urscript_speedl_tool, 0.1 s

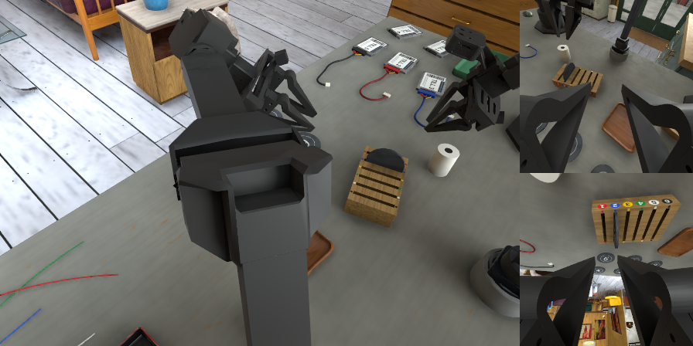R 328 404 509, -50 84 22, -41 0 -91, 26. L 88 345 427, 83 52 -21, -20 -8 -98, 36. Camera 562, 4 74 67, 100 -5 0

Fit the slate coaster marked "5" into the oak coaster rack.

speedl(in_tool([0.007, -0.023, -0.051, 0.00, 0.00, 0.00]), a=5) # right
rq_move(156) # right
speedl(in_tool([0.000, 0.000, 0.000, 0.00, 0.00, 0.00]), a=5) # left
rq_move(115) # left
